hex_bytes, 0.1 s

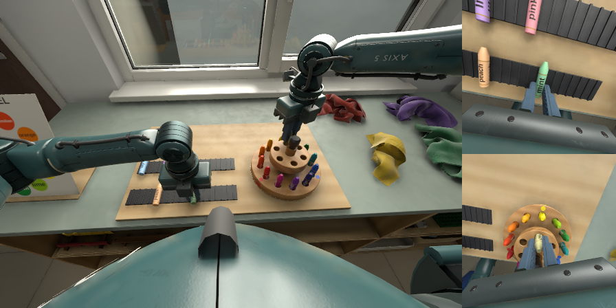R 164 335 364, -1 100 0, 90 1 44, 14. L -103 434 229, 0 100 0, 100 0 5, 14. Base. Head -3 49. Camera 467, 0 75 66, 100 0 0

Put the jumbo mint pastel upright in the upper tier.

8028007F8800800800C718097FD7A7801837802EB0800800800800800
